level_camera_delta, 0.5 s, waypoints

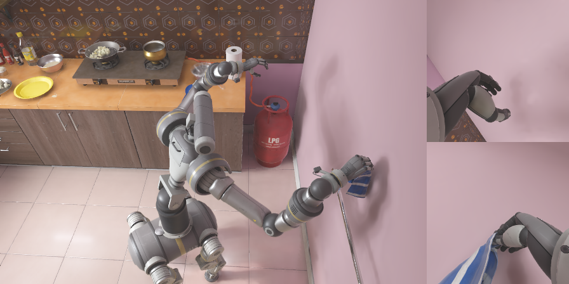R 507 894 753, 83 37 41, 36 -93 12, 0, tips 15 39 105, 19 46 107, 3 36 105, -10 38 103, -23 40 92. L 212 932 1406, 72 67 18, -65 74 -16, 40, tips 13 -13 104, 18 -66 105, 3 -66 105, -11 -66 102, -23 -68 92. Camera 1421, -3 71 70, 100 4 0

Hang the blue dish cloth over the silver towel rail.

R516498464494507498500t504539474i496473486m502490494r500500500l500500500 L496500501t500500500i499499500m500499500r500500500
